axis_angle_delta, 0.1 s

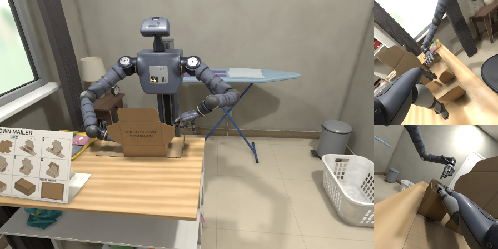R 498 -100 13, -14 54 -83, 2 84 54, 29, tips 56 104 74, 26 143 97, 4 153 102, -17 145 98, -40 123 85. L 495 219 123, 0 -21 -98, 0 98 -21, 87, tips 15 5 124, 23 -95 127, 6 -100 126, -10 -40 66, -22 -39 59. Base. Camera 1597 385 745, -87 -13 -47, -12 99 -3

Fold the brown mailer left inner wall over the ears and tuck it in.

right position: -0.3 -0.1 -1.1; rotation: -0.31 -0.93 0.21 0.6; gripper: 3.2; thumb: 0.3 -0.3 0.3; index: 0.0 0.0 0.0; middle: 0.0 0.0 0.0; ring: 0.0 0.0 0.0; little: -0.1 -0.1 0.0
left position: 0.1 -0.1 -0.5; rotation: 0.22 0.98 0.00 0.1; gripper: 7.2; thumb: 0.0 -0.8 0.1; index: 0.0 0.7 -0.1; middle: 0.0 1.1 0.0; ring: 0.0 0.0 0.0; little: 0.0 0.0 0.0
